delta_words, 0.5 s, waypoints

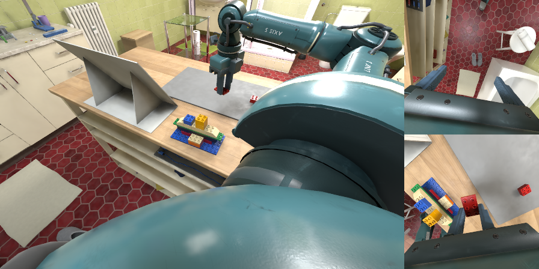R 78 311 485, 0 100 1, 74 -1 68, 31. L -592 145 134, 0 100 0, -46 0 -89, 110. Base. Head -48 49. Camera 462, 0 76 65, 100 0 0

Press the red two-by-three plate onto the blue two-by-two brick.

R left 103 down 4 near 65 ccw 17 close 31 L right 0 B500500500
